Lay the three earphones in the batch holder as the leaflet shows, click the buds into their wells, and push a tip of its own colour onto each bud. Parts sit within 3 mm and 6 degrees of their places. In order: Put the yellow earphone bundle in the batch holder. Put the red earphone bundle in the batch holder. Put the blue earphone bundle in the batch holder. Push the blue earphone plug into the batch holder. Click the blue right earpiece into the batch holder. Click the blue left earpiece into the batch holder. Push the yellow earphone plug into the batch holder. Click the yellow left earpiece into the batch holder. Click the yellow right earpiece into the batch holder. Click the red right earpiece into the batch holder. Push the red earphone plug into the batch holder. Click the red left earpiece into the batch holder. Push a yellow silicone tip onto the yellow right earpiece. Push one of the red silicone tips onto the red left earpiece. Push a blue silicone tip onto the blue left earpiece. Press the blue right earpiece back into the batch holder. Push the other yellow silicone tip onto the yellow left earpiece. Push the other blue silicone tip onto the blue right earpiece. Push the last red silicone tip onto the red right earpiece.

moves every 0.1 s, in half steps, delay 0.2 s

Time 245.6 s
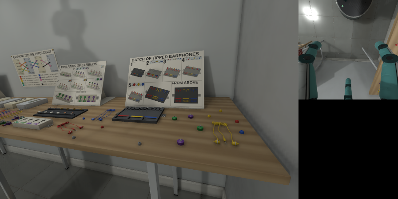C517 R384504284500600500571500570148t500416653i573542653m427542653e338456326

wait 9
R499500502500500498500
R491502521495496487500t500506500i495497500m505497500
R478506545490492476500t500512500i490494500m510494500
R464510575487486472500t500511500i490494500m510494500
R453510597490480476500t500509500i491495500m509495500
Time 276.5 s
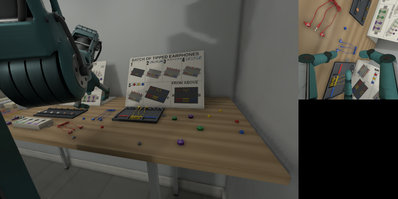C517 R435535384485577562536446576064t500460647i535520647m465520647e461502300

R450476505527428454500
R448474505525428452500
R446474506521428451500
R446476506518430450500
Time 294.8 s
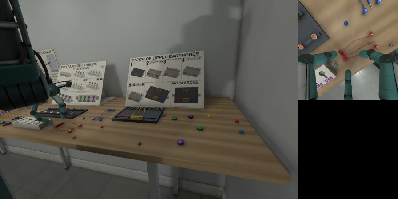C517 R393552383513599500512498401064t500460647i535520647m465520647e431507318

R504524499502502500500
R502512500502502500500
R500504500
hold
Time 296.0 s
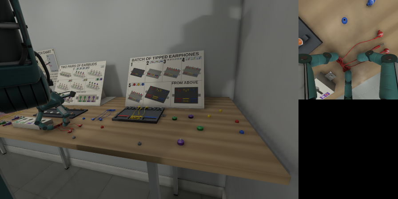C517 R394562383513599500509499400051t500464640i528516638m470517638e432508316

Ri496498499
Rt500504498i496497496m506496495
Rt500505496i496498497m507496494
hold
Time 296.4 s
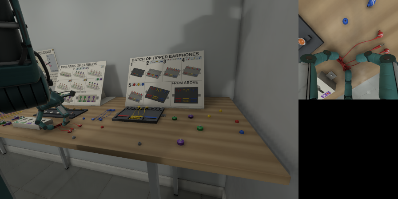C517 R394562384512599502509500400049t500465643i525514637m470517640e432507316

hold
R511472493
R518438491
R525414492t500505498m506497498
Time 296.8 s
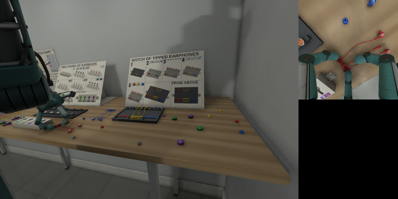C517 R394562384513599501509500400046t500465641i522513635m471517638e432508316

R530412488
R528420487
R522434490
R513460495498500499500
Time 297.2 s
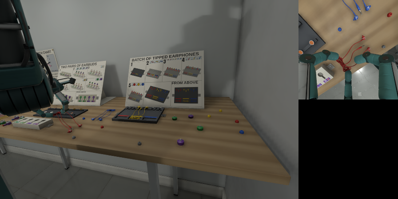C517 R399545381512599501509500400046t500465641i522513634m471517638e434509315

hold
hold
hold
hold
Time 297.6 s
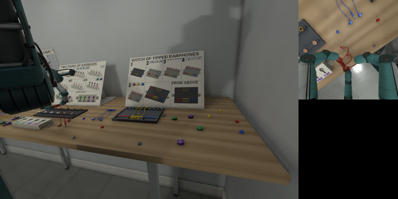C517 R402538380513599500509499400046t500465641i522513634m471517638e434508316

hold
hold
hold
hold
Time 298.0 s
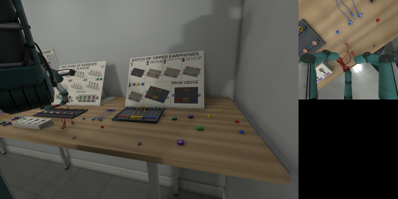C517 R402538380513599500509499400046t500465641i522513634m471517638e434508317

hold
hold
R512472505505512503500
R525448510510526506500
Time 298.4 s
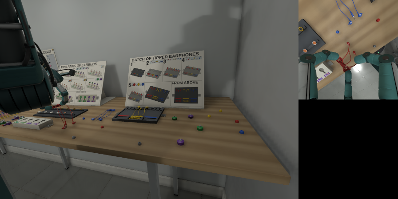C517 R402538380513599500509499400046t500465641i522513634m471517638e434508317

R539456517515546509500
R546482519519562512500
R547498521523568517500
R544500518524570521500
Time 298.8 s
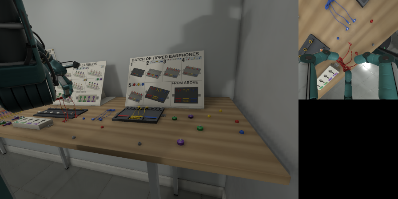C517 R407531383509599505485506401046t500465641i522513634m471517638e434508318

R539500515522568523500
R537500515523566525500
R535500514522566529500
R534500512523566531500
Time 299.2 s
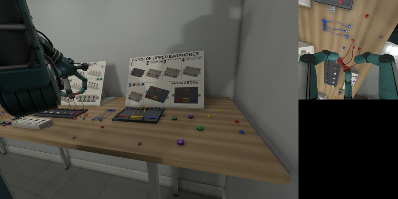C517 R416531387499598520438515423046t500465641i522513634m471517638e438510316

R532502512522564536500
R530502513522562538500
R530500511521560540500
R530500511521560542500
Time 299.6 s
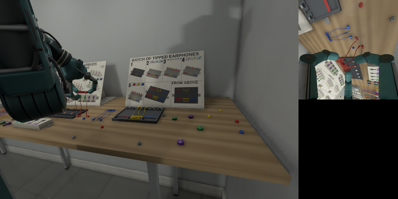C517 R423531390489592538408505462046t500465641i522513634m471517638e442512313

R530502511520558544500
R530502511518558547500
R530500513516558547500
R530500513515558550500
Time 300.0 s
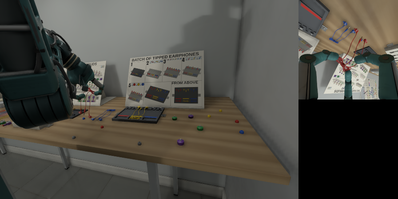C517 R430531393483578560404473507046t500465641i522513634m471517638e448514309

R530502513513554550500
R530502513511554551500
R531500515509554551500
R533500514506554554500
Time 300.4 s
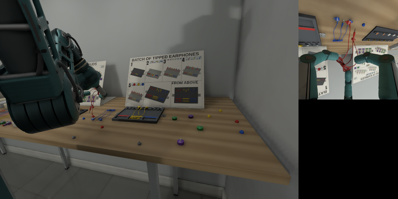C517 R436531397484565574429440538046t500465641i522513634m471517638e452516307

R533500514504554555500
R533500516500554556500
R535500516496552555500
R536498518493552553500
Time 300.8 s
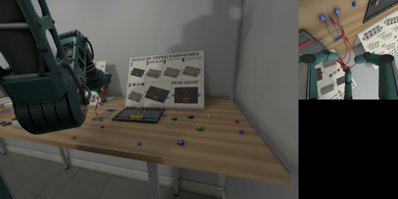C517 R442531399489558581470421553046t500465641i522513634m471517638e455516306

R536498518489552552500
R536498520486552551500
R536498520484550550500
R536498520481550548500
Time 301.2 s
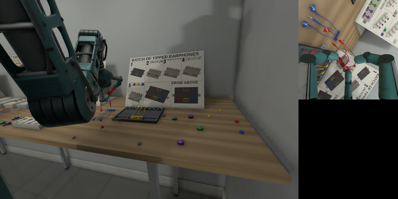C517 R449531403497561580523423559046t500465641i522513634m471517638e458515310

R538498519477550547500
R540498519473552546500
R540498521468552543500
R539498523463550541500
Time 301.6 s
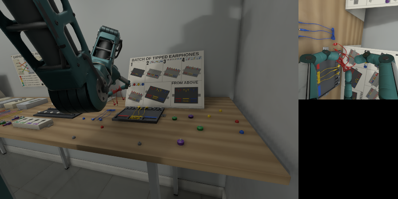C517 R458530407503574568572452550046t500465641i522513634m471517638e464511320

R539496523460546537500
R538496521460542531500
R531498515465532524500
R521498511471522516500
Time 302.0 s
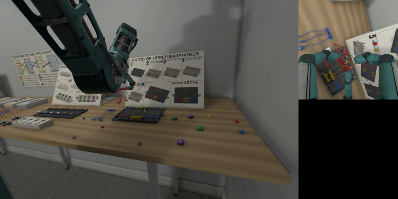C517 R465530411500588547593482533046t500465641i522513634m471517638e469506329

R512498505484510508500
hold
hold
hold
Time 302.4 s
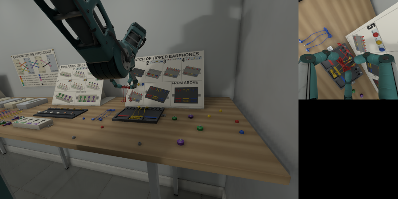C517 R469530412496595531598497521046t500465641i522513634m471517638e474499338

hold
hold
hold
hold
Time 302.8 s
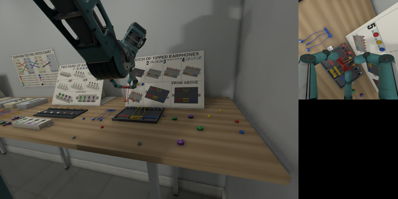C517 R469530412496595532598496522046t500465641i522513634m471517638e474499338

hold
R500500500500502500500
hold
hold
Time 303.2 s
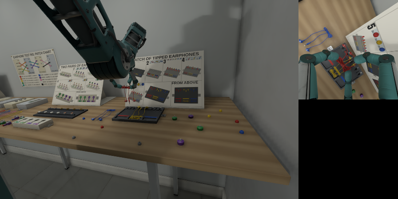C517 R469530412497595532598496522046t500465641i522513634m471517638e474499338

hold
hold
hold
hold
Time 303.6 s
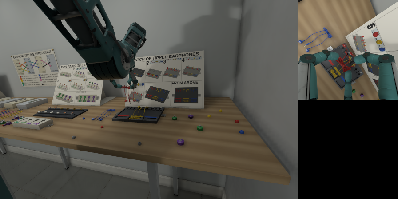C517 R469530412497595532598496521046t500465641i522513634m471517638e474499338

R495506505492498502500
R491510513485496504500
R490512517482494503500
R490512517482496503500
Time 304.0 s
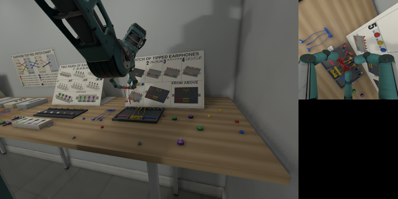C517 R468532413495596527597499522046t500465641i522513634m471517638e474497341

R494508510
R499504504494500501500
R500510502483500504500
R500518502471500507500
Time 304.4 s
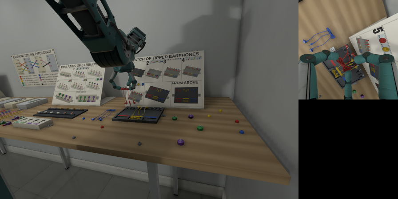C517 R467534415494598518597502524046t500465641i522513634m471517638e474492346

R500522502477500506500
R501522498
R498518492
R497514486
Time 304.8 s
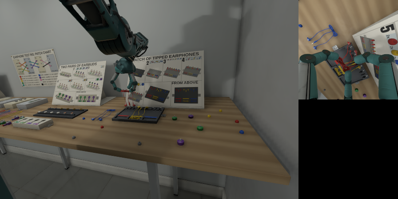C517 R467538415490599503597509523046t500465641i522513634m471517638e476483353

R499514482
R502516477502500500500
R500518467514500497500
R495518456525500494500
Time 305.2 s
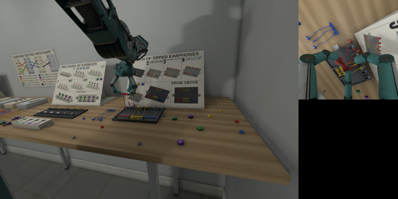C517 R467540412490599504597509523046t500465641i522513634m471517638e475486351

R491520451523500494500
R490524455
R491530463498500500500
R490538470490500502500
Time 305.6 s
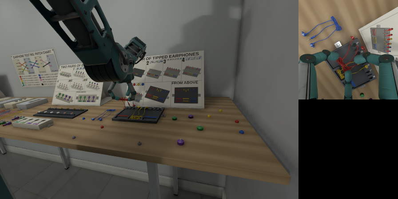C517 R466544404493598518597502524046t500465641i522513634m471517638e473500337

R489540472486500503500
R490540470485500504500
R492536469486500503500t500505497i499499500m508495496
R494532475488500503500
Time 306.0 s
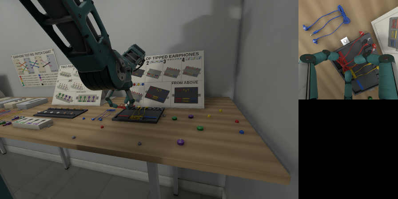C517 R463552397492599511597506524046t500465641i522513634m471517638e471504331

R496526485492500502500
R498518492
R500512498
R500506500
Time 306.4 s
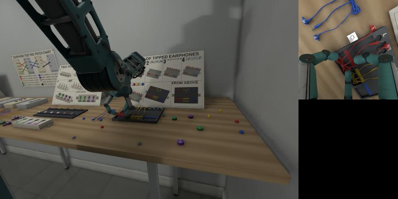C517 R462558393490599504597509523045t500465640i521512634m471517638e471505330

R500502502
hold
hold
hold
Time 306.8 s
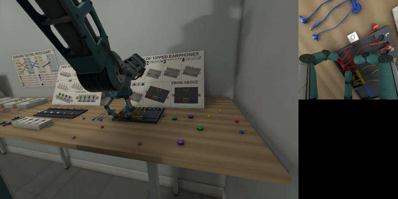C517 R462560393490599504597509523045t500465640i521512634m471517638e471505330

hold
hold
hold
Rt500503498m505497498
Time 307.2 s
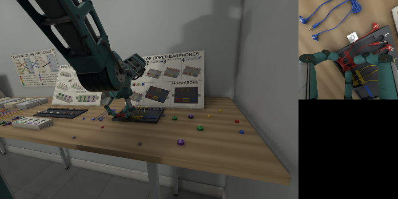C517 R462560393490599504597509523045t500465640i521512634m471517638e471505330

R500498500t500501500m501499500
R500496500t500499501i501500500m499500501
R500494500t500499502i502501500m498501502
R500490500t500497503i503502500m498501503
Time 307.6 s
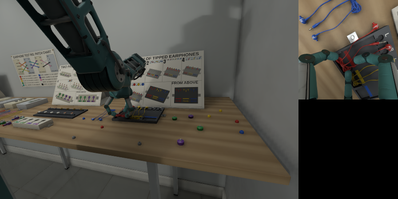C517 R462560393490599504597509523046t500464640i521512634m471517638e471505330

R500490500t500498503i503502500m497501504
R500492500t500498504i509505508m497502505
Rt500501501i509505509m499501503
Rm500500501
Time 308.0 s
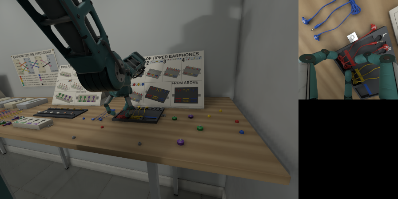C517 R462558393490599504597509523052t500461643i524514635m468519642e471505330

hold
Rt500501499
hold
Rt500499500
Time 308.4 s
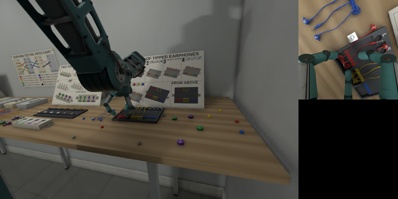C517 R462558393490599504597509523058t500463644i532518643m467519644e471505330

hold
Ri501501500
hold
hold
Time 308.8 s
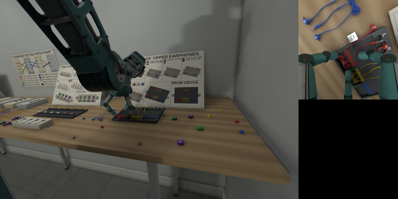C517 R462558393490599504597509523059t500462644i532518643m467519644e471505330

hold
hold
hold
R497482503510500498500t500498503i502501504m498501503
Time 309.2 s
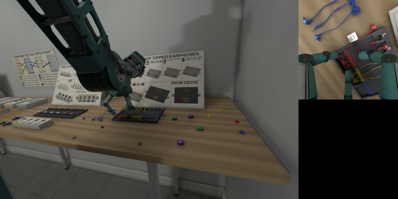C517 R462558393490599504597509523060t500462644i533519643m467519644e471505330

R490464511519500495500
R468462537513500495500
R449474565501502496500
R437482582499502494500
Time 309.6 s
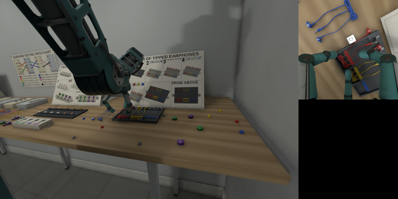C517 R459552396492599512597505524064t500460647i535520647m465520647e469506329

R439486584502502493500
R445486574506502492500
R453488559509502494500
R464490544509502496500
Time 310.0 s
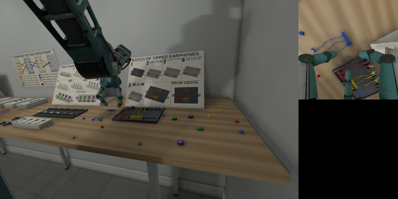C517 R449549411497599512597501522064t500460647i535520647m465520647e465498341

R475492533
R486496518
hold
hold
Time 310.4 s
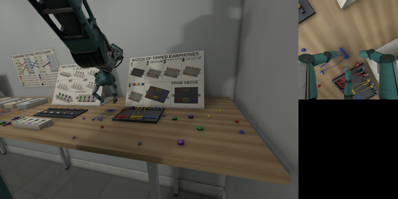C517 R442547420500599516598497521064t500460647i535520647m465520647e460490349

hold
hold
hold
hold
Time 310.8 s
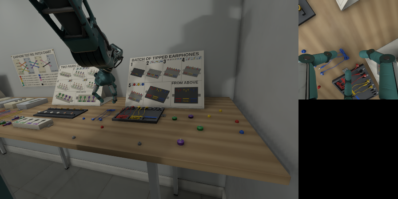C517 R441548420500599516598497521064t500460647i535520647m465520647e460490349

R501522504
R501542506502502500500
R504550507
R502544508500502500500
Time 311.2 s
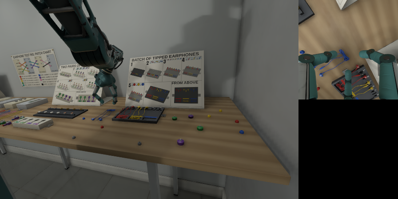C517 R442552421500599517598497521064t500460647i535520647m465520647e460490349

R502534508
R500524506
R500514502
hold
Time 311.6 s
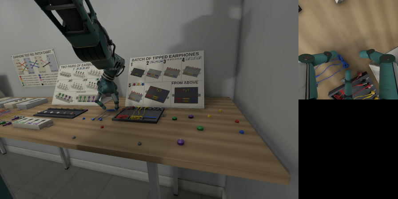C517 R442559422500599516598497520064t500460647i535520647m465520647e460486352

R500502498m500500501
hold
hold
R500508498t500504495i495497492m504498493
R500514498t500505493i491495489
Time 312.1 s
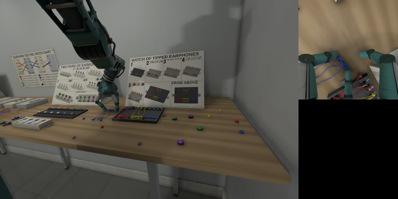C517 R442560422500599517598497520064t500460647i535520647m465520647e460485353

R500516500t500504494i496498493m504498493
R499510502t500502497i497498496m504498495
R500508500t500501500i501501500m501499500
R500506500t500500505i498499499m503498500
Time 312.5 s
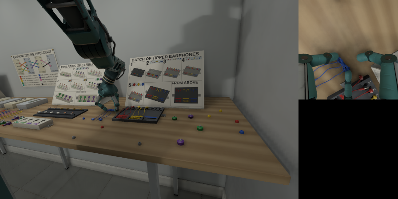C517 R442562422500599516598497520052t500465640i528516638m470517639e460484353

Rt500501505i496498499m505497500
hold
Rt500504497i495497497m506496496
Rt500505495
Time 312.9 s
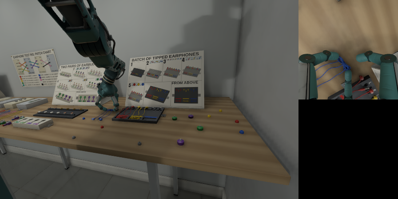C517 R441562422499599517598497520048t500465643i526515637m472516639e460483354

Ri497498498
Rm503498499
R502502500
R499482494
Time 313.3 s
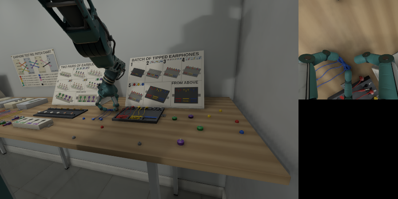C517 R442562422499599517598497520044t500465640i521512634m474515636e460483354

R495458487
R490432478i501500500m503497499
R490414468t500503499m503497499
R489412466m503497499
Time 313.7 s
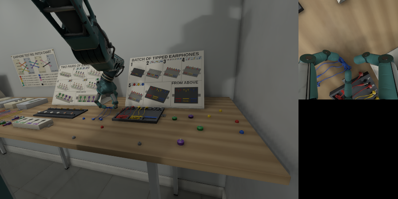C517 R441555420500599517598497520043t500466640i521512634m473516637e459491348

R490422470t500504498m504496498
R493448481i499500500m504496498
R498478492m504496498
Rm504496498
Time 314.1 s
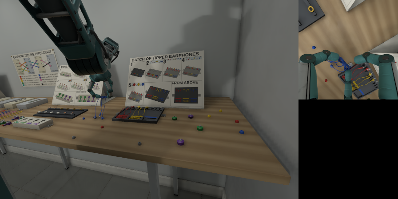C517 R439540414500598517598497520044t500466640i521512634m473516637e459495344

Rm504496498
Rm504496498
Rm504496498
Rm504496498
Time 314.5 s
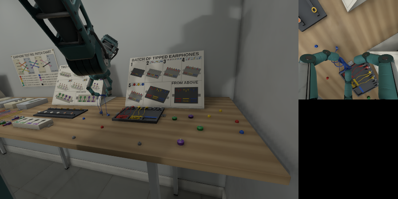C517 R439539414500599517598497520043t500466639i521512634m473516637e458496343

Rm504496498
Rm504496498
Rm504496498
Rm504496498
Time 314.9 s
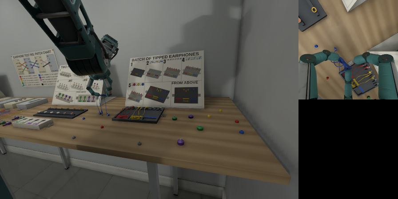C517 R439539414500599517598497520043t500466639i521512634m473516637e458495343

R502496500502500500500m504496498
R509476496516494498500m504496498
R520454491534486495500m504496498
R533458483545472489500m504496498
